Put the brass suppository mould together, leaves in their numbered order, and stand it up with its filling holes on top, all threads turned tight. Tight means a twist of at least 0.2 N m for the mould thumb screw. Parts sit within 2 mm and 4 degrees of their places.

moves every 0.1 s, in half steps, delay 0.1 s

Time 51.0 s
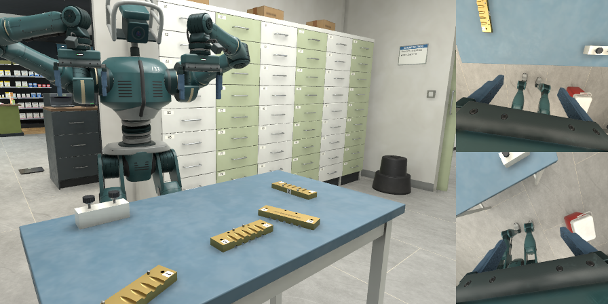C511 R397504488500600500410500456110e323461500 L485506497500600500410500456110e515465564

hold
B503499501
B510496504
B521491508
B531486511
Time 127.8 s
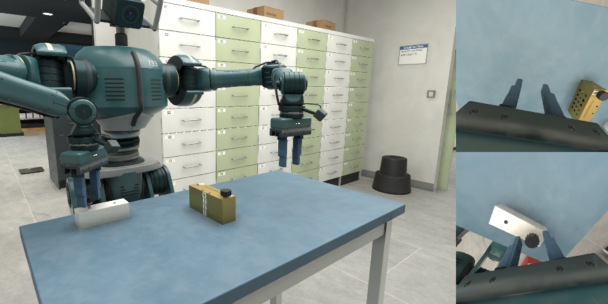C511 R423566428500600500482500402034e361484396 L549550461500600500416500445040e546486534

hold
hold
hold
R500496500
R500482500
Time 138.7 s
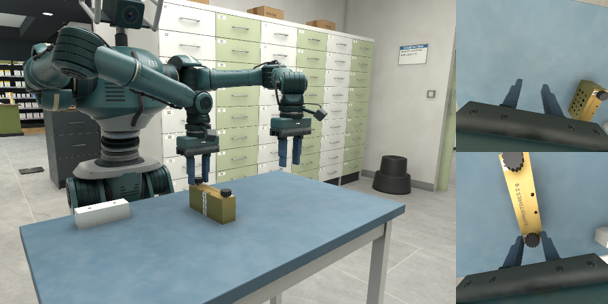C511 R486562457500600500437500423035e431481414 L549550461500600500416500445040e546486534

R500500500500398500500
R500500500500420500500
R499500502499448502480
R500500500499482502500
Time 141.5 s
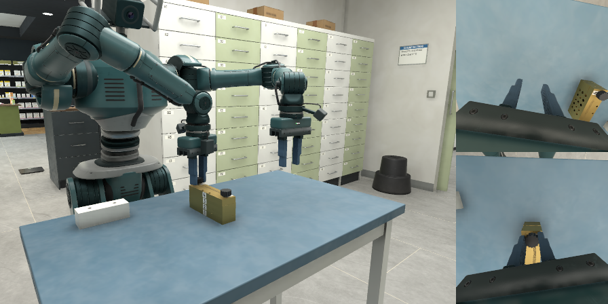C511 R486562458500600501575499566025e433470419 L548550461500600500416500445040e546486534

R501500498498610499500
R501500498498610499500
R501500498498608499500
R501500498498608501500e511472528
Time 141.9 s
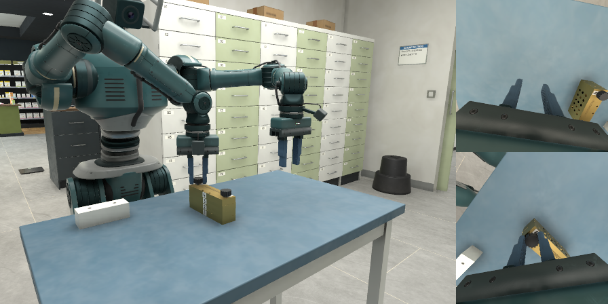C511 R486562458500600501600500493025e434466422 L549550461500600500416500445040e546486534

R501500498498602501500
R501500498498564501500
R501500498498526499500
hold
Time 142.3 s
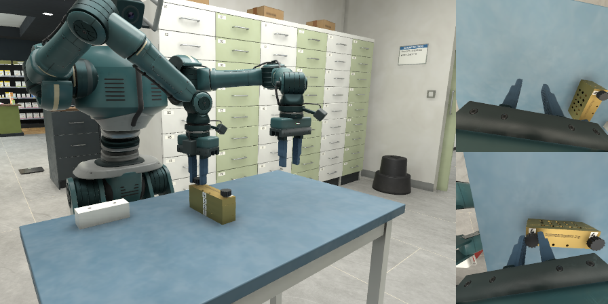C511 R486562458500600501580500440025e435462425 L549550461500600500416500445040e546486534

hold
R501500498498488499510
R501500498498472499500
R500500500500438500500
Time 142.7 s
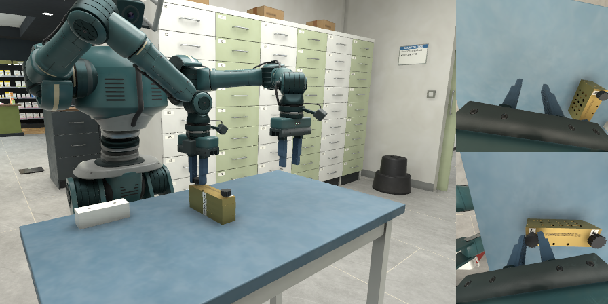C511 R486562457500600500583500444032e435462425 L549550461500600500416500445040e546486534

R499500502502408501500
R500502500500394500500
R500500500500392500500
R500500500499390502500
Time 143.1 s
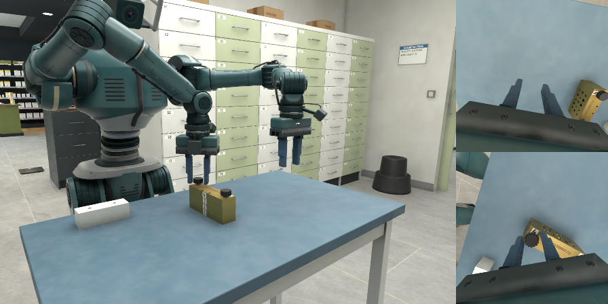C511 R486562457500600500600500506035e434467421 L549550461500600500416500445040e546486534

R500500500499392502500
R500500500502390501500
R499500502502390501500
R500500500502390501500
